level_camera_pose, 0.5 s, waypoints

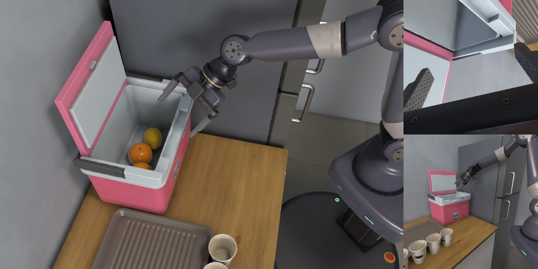R -64 760 624, -65 71 -28, 66 34 -67, 110. Camera 1090, 0 80 60, 100 1 0
R484690406435571472566534433110

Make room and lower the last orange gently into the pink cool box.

R484690406435571473565534432110
